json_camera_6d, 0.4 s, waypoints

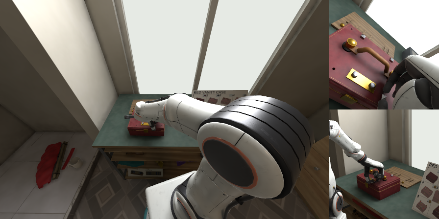R -65 112 776, 13 75 65, 13 -66 74, 6, tips 24 47 155, 25 87 157, 9 61 101, -14 57 88, -31 56 80. Base. Camera 709, 0 -74 -67
{"arm": {"position": [-0.065, 0.112, 0.776], "rotation": [-0.983, 0.007, 0.181, 0.130, -0.665, 0.736], "gripper": 0.006, "thumb": [0.024, 0.047, 0.155], "index": [0.025, 0.087, 0.157], "middle": [0.009, 0.061, 0.101], "ring": [-0.014, 0.057, 0.088], "little": [-0.031, 0.056, 0.080]}, "base": [0.000, 0.000, 0.000]}

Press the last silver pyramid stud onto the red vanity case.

{"arm": {"position": [-0.073, 0.067, 0.753], "rotation": [-0.983, 0.007, 0.181, 0.131, -0.665, 0.736], "gripper": 0.003, "thumb": [0.024, 0.049, 0.155], "index": [0.025, 0.085, 0.157], "middle": [0.009, 0.062, 0.106], "ring": [-0.014, 0.057, 0.094], "little": [-0.030, 0.055, 0.085]}, "base": [0.000, 0.000, 0.000]}
